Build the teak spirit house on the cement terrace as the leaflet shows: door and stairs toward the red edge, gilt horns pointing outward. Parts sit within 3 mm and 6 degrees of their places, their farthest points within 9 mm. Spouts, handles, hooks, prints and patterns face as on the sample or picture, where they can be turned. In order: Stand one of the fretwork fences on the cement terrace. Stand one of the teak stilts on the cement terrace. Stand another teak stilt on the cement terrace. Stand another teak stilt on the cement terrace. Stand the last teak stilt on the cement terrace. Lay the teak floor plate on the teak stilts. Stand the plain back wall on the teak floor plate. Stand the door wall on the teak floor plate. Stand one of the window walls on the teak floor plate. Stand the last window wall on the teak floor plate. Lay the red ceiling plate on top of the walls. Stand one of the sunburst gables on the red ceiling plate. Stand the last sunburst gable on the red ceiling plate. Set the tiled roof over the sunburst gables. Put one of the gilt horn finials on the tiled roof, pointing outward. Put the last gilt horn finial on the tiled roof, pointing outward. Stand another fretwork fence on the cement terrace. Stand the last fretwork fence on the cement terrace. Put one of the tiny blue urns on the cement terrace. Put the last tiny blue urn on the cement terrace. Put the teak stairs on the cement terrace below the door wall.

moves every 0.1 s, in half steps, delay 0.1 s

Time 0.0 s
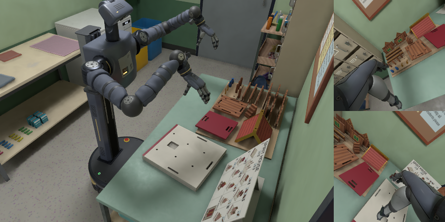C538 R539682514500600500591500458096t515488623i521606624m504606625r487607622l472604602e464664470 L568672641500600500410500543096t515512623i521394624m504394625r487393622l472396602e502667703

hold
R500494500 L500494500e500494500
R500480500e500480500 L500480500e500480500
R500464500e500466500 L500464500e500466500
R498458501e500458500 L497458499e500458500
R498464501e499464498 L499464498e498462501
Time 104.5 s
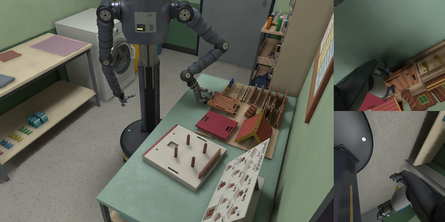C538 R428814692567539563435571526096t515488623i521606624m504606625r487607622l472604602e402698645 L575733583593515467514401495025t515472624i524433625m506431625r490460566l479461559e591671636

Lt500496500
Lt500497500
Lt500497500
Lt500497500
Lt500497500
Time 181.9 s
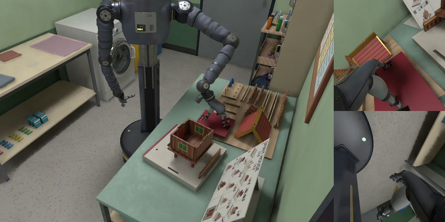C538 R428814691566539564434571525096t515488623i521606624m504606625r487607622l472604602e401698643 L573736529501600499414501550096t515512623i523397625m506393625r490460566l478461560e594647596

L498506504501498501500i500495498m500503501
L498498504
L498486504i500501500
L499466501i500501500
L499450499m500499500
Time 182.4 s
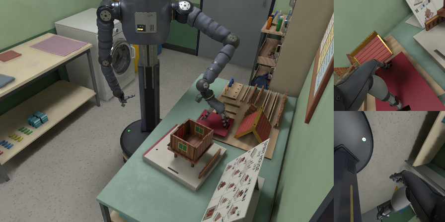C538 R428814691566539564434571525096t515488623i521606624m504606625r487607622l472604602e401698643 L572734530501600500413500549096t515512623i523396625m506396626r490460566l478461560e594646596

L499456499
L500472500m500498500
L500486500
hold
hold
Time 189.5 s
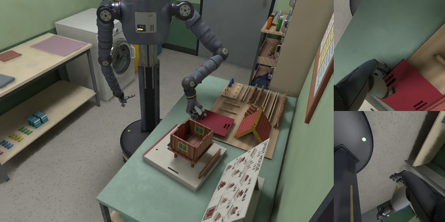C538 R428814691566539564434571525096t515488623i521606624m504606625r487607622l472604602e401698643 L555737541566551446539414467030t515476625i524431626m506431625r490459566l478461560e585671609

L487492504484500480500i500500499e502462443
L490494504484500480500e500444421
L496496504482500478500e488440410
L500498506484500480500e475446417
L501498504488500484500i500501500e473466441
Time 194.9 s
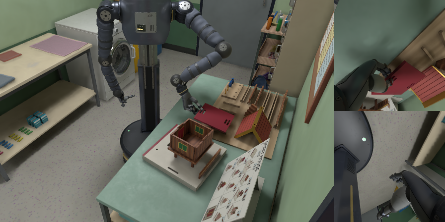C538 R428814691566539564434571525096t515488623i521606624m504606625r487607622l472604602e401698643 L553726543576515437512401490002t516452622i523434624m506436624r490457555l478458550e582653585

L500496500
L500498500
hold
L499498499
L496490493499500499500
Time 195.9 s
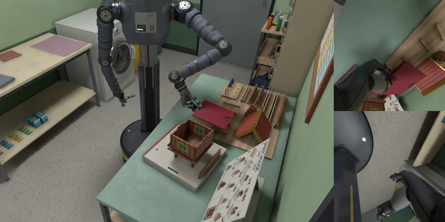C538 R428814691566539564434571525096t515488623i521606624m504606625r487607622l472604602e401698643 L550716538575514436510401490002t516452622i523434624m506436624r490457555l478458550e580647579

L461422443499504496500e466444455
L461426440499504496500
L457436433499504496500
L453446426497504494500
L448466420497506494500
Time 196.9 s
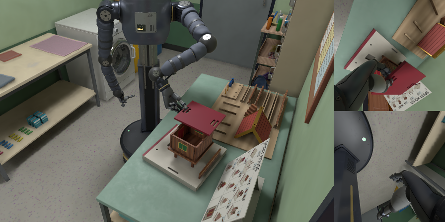C538 R428814691566539564434571525096t515488623i521606624m504606625r487607622l472604602e401698643 L524689497570507429501400492002t516452622i523434624m506436624r490457555l478458550e552633559

L464500446497504497500
L479502468
L492502486
hold
Lt500480489
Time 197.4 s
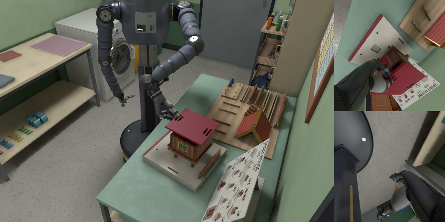C538 R428814691566539564434571525096t515488623i521606624m504606625r487607622l472604602e401698643 L515689484569505428499400493002t516452622i523434624m506436624r490457555l478458550e538634557

hold
hold
L500506500500500500500
L500514500501500501500
L501520501501502501500
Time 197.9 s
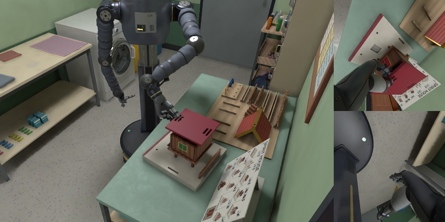C538 R428814691566539564434571525096t515488623i521606624m504606625r487607622l472604602e401698643 L515690484569505427499400492002t515452622i523435624m506436624r490457555l478458550e538635557

L503522500501502501500
L503518500
L500512500
L499508501
L499506501
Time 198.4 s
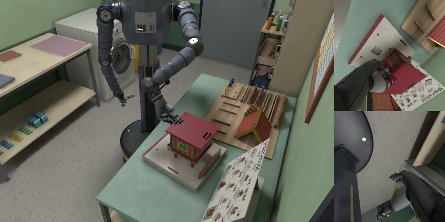C538 R428814691566539564434571525096t515488623i521606624m504606625r487607622l472604602e401698643 L515695483568507427501400491002t515452622i523435624m506436624r490457555l478458550e538637557

L500504500
hold
hold
hold
Lt500490495i500506498m500506498
Lt500501500i500501500m500501500
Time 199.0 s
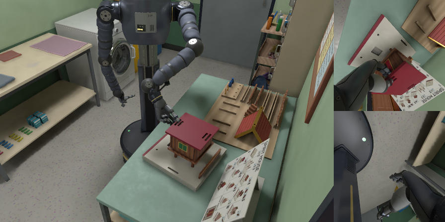C538 R428814691566539564434571525096t515488623i521606624m504606625r487607622l472604602e401698643 L515696483568507427501400491002t515452622i523435624m506436624r490457555l478458550e537638557

Lt500501500i500498500m500499500
Lt500502500i500497500m500497500
Lt500503500i500496500m500496500
Lt500512501i500493500m500494500r500501502l500501501
Lt500516502i500492501m500493501r500502506l501502505
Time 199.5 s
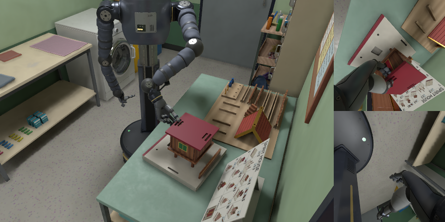C538 R428814691566539564434571525096t515488623i521606624m504606625r487607622l472604602e401698643 L515696484568507427500400491010t515456622i523431625m506432625r490457555l478458550e537638557

Lt500515502m500494501r500501505l500501504
Li500500501m500498500r500501503l501501506
Lt500505501i500504500m500503500r500501505
Li500506500m500506500r500501505l501501504
Li500506500
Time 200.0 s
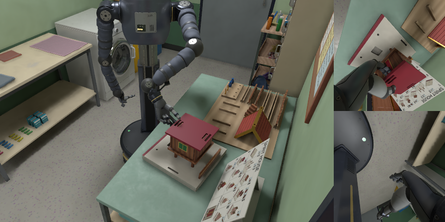C538 R428814691566539564434571525096t515488623i521606624m504606625r487607622l472604602e401698643 L515696484568507427500400491031t515473624i523427626m506428625r490460563l478460558e537638557

Lt500501500
hold
Lr500500501
Li500503499
L495498507503498503500m500502499
L487498515505498506500
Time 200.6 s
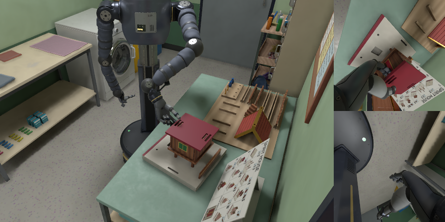C538 R428814691566539564434571525096t515488623i521606624m504606625r487607622l472604602e401698643 L515696484568507427501400491029t515475625i524430626m506431626r490460566l479461559e537638557

L471494530511500512500i500503499
L456490546519500518500i500501500
L460486545522504512500m500499500
L479486527521514502500i500499501
L495488510519522494500
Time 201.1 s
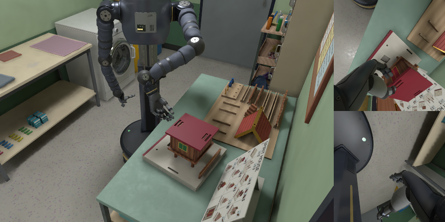C538 R428814691566539564434571525096t515488623i521606624m504606625r487607622l472604602e401698643 L507695493565525428510403476027t515475625i524433625m506432625r490460566l479461559e539636557

L504488502518526487500i500499500
L509486498516528485500
L509484498518530487500
L510482496519530485500
L510480493518528484500
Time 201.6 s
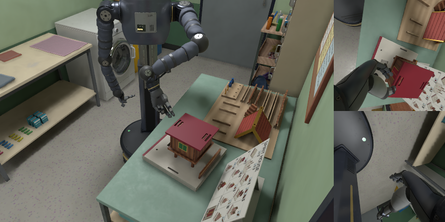C538 R428814691566539564434571525096t515488623i521606624m504606625r487607622l472604602e401698643 L507691493547531418490409460028t515475625i524432625m506431625r490460566l479461559e543631557

L510480493516528485500
L512480492516528485500
L513480491518528487500
L513480491518530487500
L514482492516530485500
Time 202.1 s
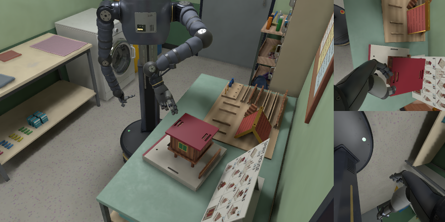C538 R428814691566539564434571525096t515488623i521606624m504606625r487607622l472604602e401698643 L510686490529540413466419452028t515475625i524432625m506431625r490460566l479461559e547625557

L515482489516528485500
L512484489519528485500
L512486489516528485500
L513490491516530485500
L513490491518530487500
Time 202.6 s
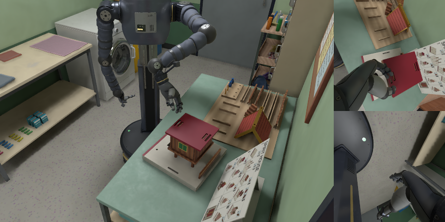C538 R428814691566539564434571525096t515488623i521606624m504606625r487607622l472604602e401698643 L513682488511551415442434453028t515475625i524432625m506431625r490460566l479461559e551620558

L513492491518528487500
L512494489516528485500
L512496486516530485500
L515496486518530484500
L516498485518528484500
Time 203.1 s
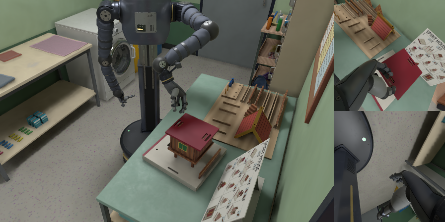C538 R428814691566539564434571525096t515488623i521606624m504606625r487607622l472604602e401698643 L516681485496564423422450463028t515475625i524432625m506431625r490460566l479461559e554616559

L516498485516528485500
L515498484518530487500
L518498484518530487500
L518498484516528485500
L515496484516528485500
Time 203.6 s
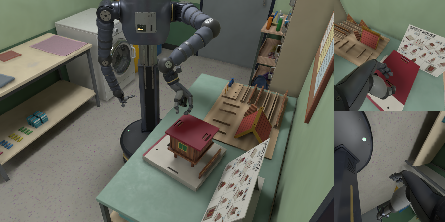C538 R428814691566539564434571525096t515488623i521606624m504606625r487607622l472604602e401698643 L520681481486577438408467480028t515475625i524432625m506431625r490460566l479461559e555613559

L512496483516530485500
L512498486516530485500
L510500488518528484500
L510502488519528485500
L510502488518530487500
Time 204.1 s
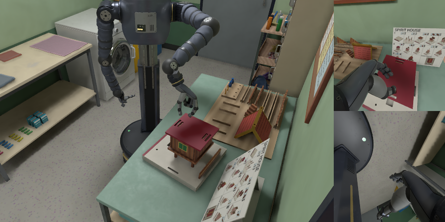C538 R428814691566539564434571525096t515488623i521606624m504606625r487607622l472604602e401698643 L523681478483587453402481500028t515475625i524432625m506431625r490460566l479461559e554612559

L510502488516530485500
L510504485516530485500
L510506485516530485500
L512508486516528485500
L512508486516528485500
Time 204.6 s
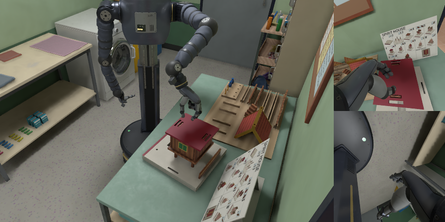C538 R428814691566539564434571525096t515488623i521606624m504606625r487607622l472604602e401698643 L526682475486596475404494528028t515475625i524432625m506431625r490460566l479461559e552612558

L512510483518530487500
L513510482518530487500
L512512483516528485500
L510512485516526485500
L510512488513522488500
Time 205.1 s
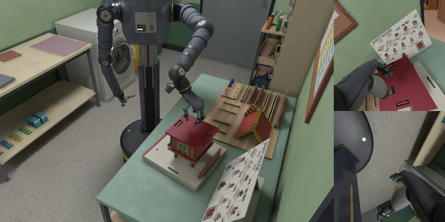C538 R428814691566539564434571525096t515488623i521606624m504606625r487607622l472604602e401698643 L530686471495600494415499553028t515475625i524432625m506431625r490460566l479461559e547615557

L507506490509516492500
L504504496504510496500
hold
hold
hold
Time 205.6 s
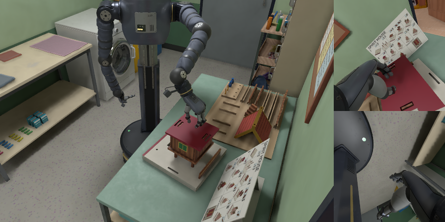C538 R428814691566539564434571525096t515488623i521606624m504606625r487607622l472604602e401698643 L531687470500600500421500562028t515475625i524432625m506431625r490460566l479461559e544617556

L500512497499500499500
L500524497
L501530499
L501526499
L500526500
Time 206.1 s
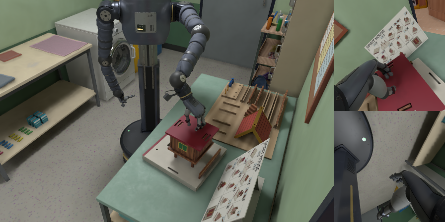C538 R428814691566539564434571525096t515488623i521606624m504606625r487607622l472604602e401698643 L532692469501600500421501562028t515475625i524432625m506431625r490460566l479461559e543620556

L500524500
L500524500
L499528501
L499532501
L500538500
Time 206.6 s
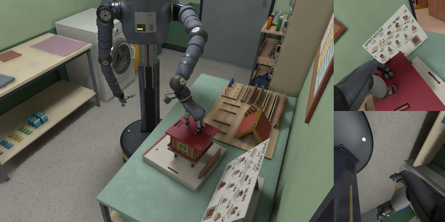C538 R428814692566539564434571525096t515488623i521606624m504606625r487607622l472604602e401698643 L531696469500600499421501561027t514474624i524432625m506431625r490460566l479461559e542623556

L501540499501500499500
L501538499t501502501
L501528499
L501512499t501497500i500502500m500502500r500500499l500500499
L501486499t501494499i500504499m500503499r500500497l500500497
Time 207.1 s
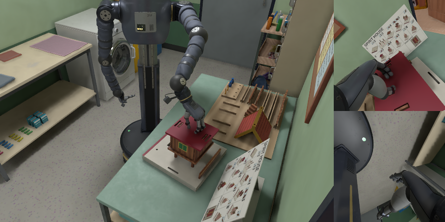C538 R428814692566539564434571525096t515488623i521606624m504606625r487607622l472604602e401698643 L531696469500600499421501561027t514474624i524432625m506432625r490460566l479461559e541623556

L500460500l501500497
L500450500t500503501i500499501m500499501r500500501l500500501
L498460504i500497501r500500502l500500502
L498480504m500498501
Ll500500501
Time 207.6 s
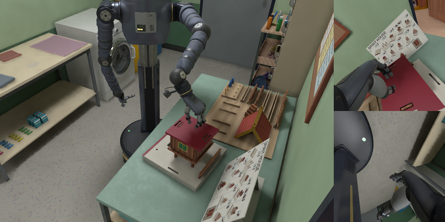C538 R428814691566539564434571525096t515488623i521606624m504606625r487607622l472604602e401698643 L531687469501600499421501561026t515473625i524432626m506433625r490460565l478461559e544617556

hold
L501502499
hold
hold
L511502509t500499500i500501500m500501500
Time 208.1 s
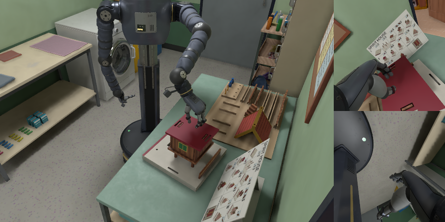C538 R428814691566539564434571525096t515488623i521606624m504606625r487607622l472604602e401698643 L532687469501600499421501561027t515474625i524432625m506432625r490460566l478461559e544617556

L528504518501498499500
L552508533503498497500
L570510549503498497500e573474523
L583510560503498497500
L587510561504498496500
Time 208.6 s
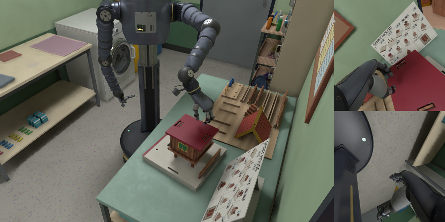C538 R428814691566539564434571525096t515488623i521606624m504606625r487607622l472604602e401698643 L544689478503600501420502560026t515474625i524433625m506433625r490460566l478461559e556613559

L587512561506498497500
L587512561506498497500
L587514561504498496500e577506551
L587512561504498496500e574510557
L588512563504496496500
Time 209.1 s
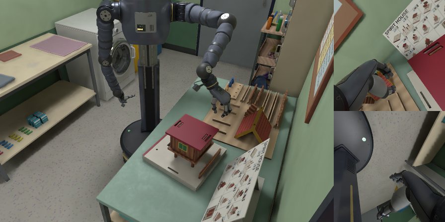C538 R428814691566539564434571525096t515488623i521606624m504606625r487607622l472604602e401698643 L568692495506600505419502559026t515474625i524433625m506433625r490460566l478461559e578611571

L587512561504496496500e561510558
L587512561504498496500e559518560
L587514561504498496500e554514564
L587514561504498496500
L587512561506498497500
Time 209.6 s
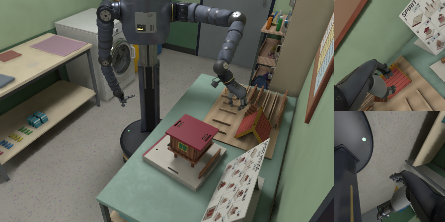C538 R428814691566539564434571525096t515488623i521606624m504606625r487607622l472604602e401698643 L592696512510599509418503557026t515474625i524433625m506433625r490460566l478461559e595613588

L587512561504498496500
L585512563504498496500e536518568
L587512561504498496500
L588512563504498496500
L588512563504496496500
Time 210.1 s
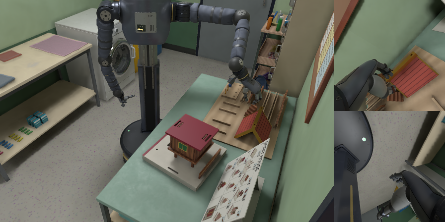C538 R428814691566539564434571525096t515488623i521606624m504606625r487607622l472604602e400698643 L614699528512598513417503556026t515474625i524433625m506433625r490460566l478461559e605617607

L587514561504496496500
L587514561504498496500
L587512561504498496500
L587512561504498496500
L587512561503498494500
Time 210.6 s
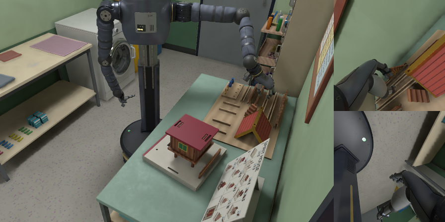C538 R428814691566539564434571525096t515488623i521606624m504606625r487607622l472604602e400698643 L641703547515597518416503554026t515474625i524433625m506433625r490460566l478461559e610619622

L587512561503498494500
L585512563504498496500
L587512561504498496500
L587512561504498496500
L587512561504496496500
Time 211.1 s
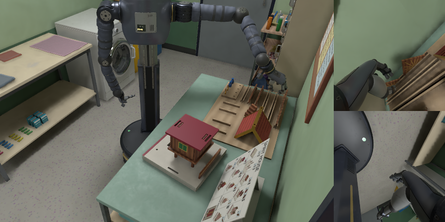C538 R428814691566539564434571525096t515488623i521606624m504606625r487607622l472604602e400698643 L665706564519596522415505552026t515474625i524433625m506433625r490460566l478461559e611620632

L585512560504496496500
L581510558503498494500
L574510554503498494500
L556508540
L536504524501500499500
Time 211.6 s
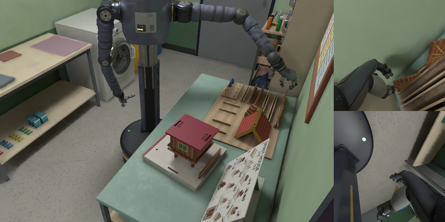C538 R428814691566539564434571525096t515488623i521606624m504606625r487607622l472604602e400698643 L687710580521594526414506550026t515474625i524433625m506433625r490460566l478461559e611622631

L515500510501500499500
hold
hold
L501514499
L501530499
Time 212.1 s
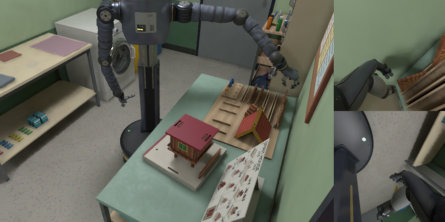C538 R428814691566539564434571525096t515488623i521606624m504606625r487607622l472604602e400698643 L690710582522594527414506550026t515474625i524433625m506433625r490460566l478461559e610622629

L501544499e494526470
L501552499e491534464
L500548500e490534468
L499534499
L499518501
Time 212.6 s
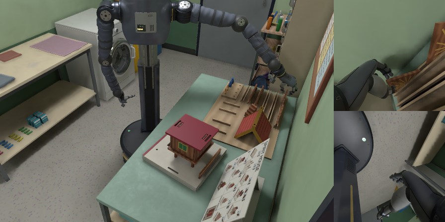C538 R428814691566539564434571525096t515488623i521606624m504606625r487607622l472604602e401698643 L691722582522594527414506550026t515474625i524433625m506433625r490460566l478461559e608629621

hold
hold
hold
Lt500495500i500505500m500504500
Lt500494500m500505500
Lt500494500i500506500m500505500
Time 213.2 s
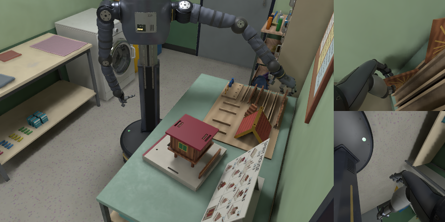C538 R428814691566539564434571525096t515488623i521606624m504606625r487607622l472604602e401698643 L691723582522594527414506550021t515471625i524435626m506435625r490460566l478461559e608631620

Lt500494500i500506500m500505500
Lt500494500i500506500m500505500
Lt500494500i500506500m500505500
Lt500494500i500506500m500505500
Lt500499500i500501500m500505500
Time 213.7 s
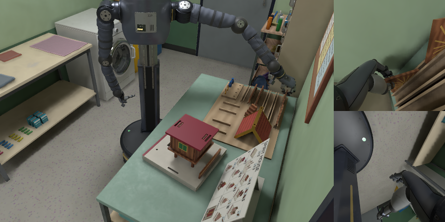C538 R428814691566539564434571525096t515488623i521606624m504606625r487607622l472604602e401698643 L691723582522594527414506550006t515464625i524443626m506442625r490460566l478461559e608631620

Lt500495498i500503499m500501499
Lt501490497i499504498m500502498r500499499l501500499
Lt501486495i499506497m500503497r500500497l501500497
Lt501486495i498507497m500505497
Lr500500497
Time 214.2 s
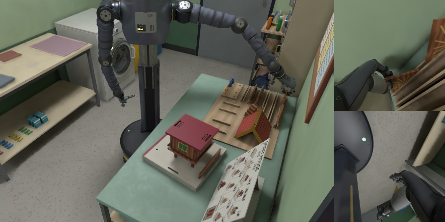C538 R428814691566539564434571525096t515488623i521606624m504606625r487607622l472604602e401698643 L691723582522594527414506550003t515462625i524444626m507443625r490460564l479461557e608631620

Lt501488496r500500497l501499498
Ll501499498
Lr500500497l500499498
hold
Lr500499497l500500498
hold
Lr500499498l500499498
L500498500
L500486500
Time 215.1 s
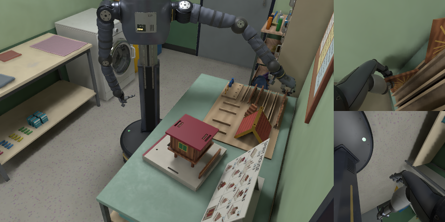C538 R428814691566539564434571525096t515488623i521606624m504606625r487607622l472604602e401698643 L691723582522594527414506550003t515462625i524444626m507443625r490459557l479459552e608631620

L500470500r499499499l500499499
L499442499500498500500
L490422493
L473424473500496500500t502488496r500498499
L454434450500492500500
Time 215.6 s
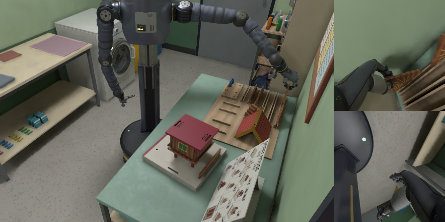C538 R428814691566539564434571525096t515488623i521606624m504606625r487607622l472604602e401698643 L689710581522594527413506549003t515462625i524444626m507443625r490458556l478458551e610624627

L445444434500488500500
L440452430500486500500
L439454428501486501500
L439454431501486501500
L439454434500488500500
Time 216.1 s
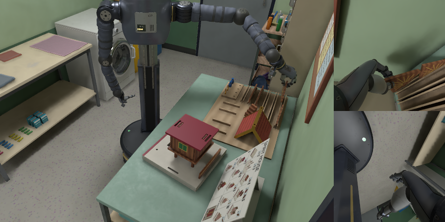C538 R428814691566539564434571525096t515488623i521606624m504606625r487607622l472604602e401698643 L675697565519594529408506540003t515462625i524444626m507443625r490457556l478458551e610621627

L438454432500488500500
L439454431500488500500
L439456431500490500500
L442458434501490501500e485488443
L448460441501492501500e482484443
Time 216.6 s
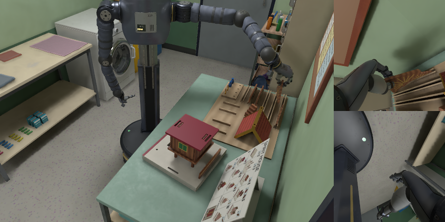C538 R428814691566539564434571525096t515488623i521606624m504606625r487607622l472604602e401698643 L657683544515594531404506529003t515462625i524444626m507443625r490457556l478458551e608620615

L462470456500494500500
L477482475
L490492490500498500500
hold
L500500500
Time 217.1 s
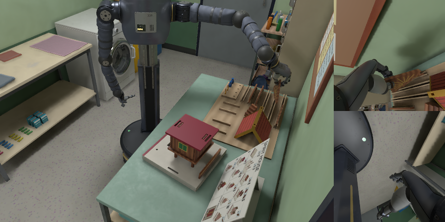C538 R428814691566539564434571525096t515488623i521606624m504606625r487607622l472604602e401698643 L649677536514594532403506524003t515462625i524444626m507443625r490457556l478458551e604617605

hold
B500500499
B500500492
B500500479
L497500497 B500500464
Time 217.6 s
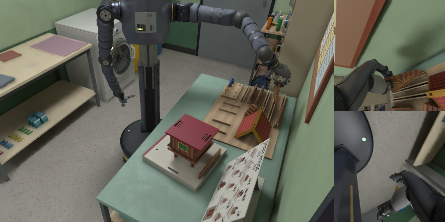C538 R429814692567539563435571526096t515488623i521606624m504606625r487607622l472604602e401698644 L648677533514594532404506526003t515462625i524444626m507443625r490457556l478458551e604617604

R500500500 B500500451
L496498496 B500500440
L496498499 B500500433
L496498499 B500500429
B500500429
